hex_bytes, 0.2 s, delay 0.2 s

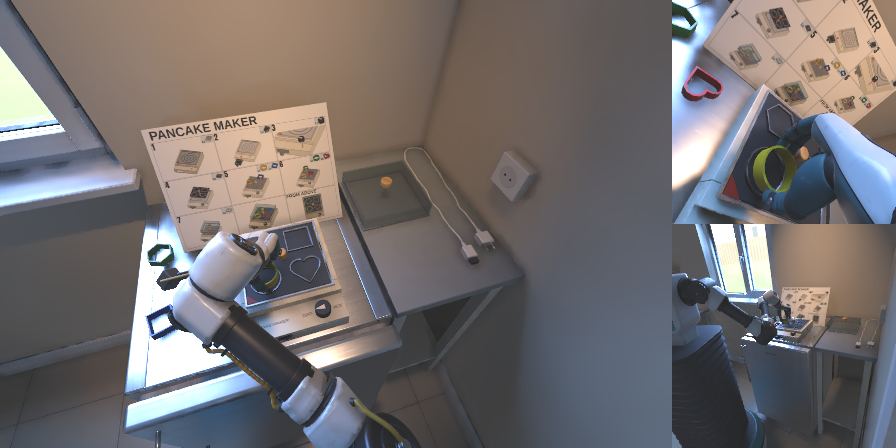R -147 550 330, 16 99 2, -19 1 98, 51, tips 16 13 124, 24 80 126, 6 79 125, -10 43 56, -22 42 51. Base. Camera 1503, 0 77 64, 100 0 0

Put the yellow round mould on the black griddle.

80F8038568008008009D87E5801800800800800800800800800800800800800800800800800
